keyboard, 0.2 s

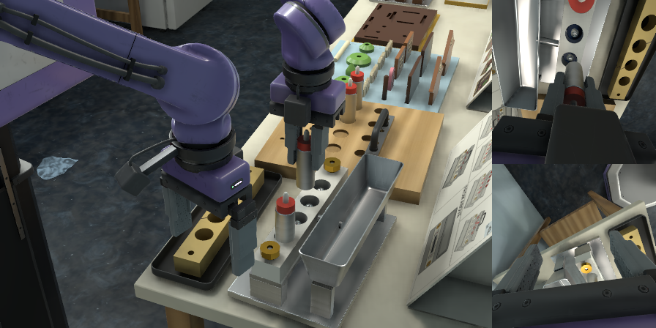R -57 529 608, 0 100 0, -73 0 68, 94. L 73 559 828, 0 100 1, -89 0 45, 27. Base. Camera 724, -2 57 82, 100 3 0

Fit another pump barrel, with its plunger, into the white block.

L> a7 f9 s25 x10
